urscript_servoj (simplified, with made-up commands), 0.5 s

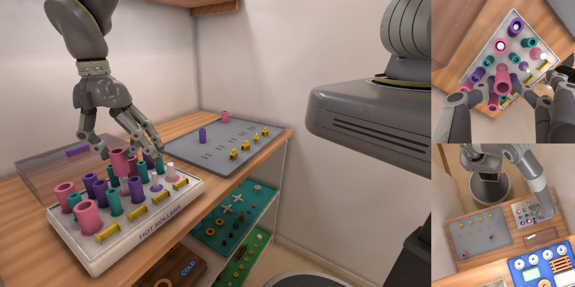R joints -61 44 -10 90 -6 57 152, 413 487 165, -2 -2 -100, -49 -87 2, 32, tips 0 -29 176, 30 96 176, 0 26 178, -30 99 175. Torso joints 861. Base. Camera -97 494 392, 79 -44 -43, -49 -87 -2
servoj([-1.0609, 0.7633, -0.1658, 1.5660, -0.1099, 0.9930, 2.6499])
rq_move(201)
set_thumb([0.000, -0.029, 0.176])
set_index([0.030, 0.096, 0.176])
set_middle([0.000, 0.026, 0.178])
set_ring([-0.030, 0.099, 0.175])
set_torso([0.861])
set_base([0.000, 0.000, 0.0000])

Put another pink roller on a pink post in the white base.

servoj([-1.0425, 0.8341, -0.1418, 1.5660, -0.0868, 0.9057, 2.6762])
rq_move(226)
set_thumb([0.000, -0.016, 0.171])
set_index([0.030, 0.095, 0.176])
set_middle([0.000, 0.007, 0.171])
set_base([0.000, 0.000, 0.0005])
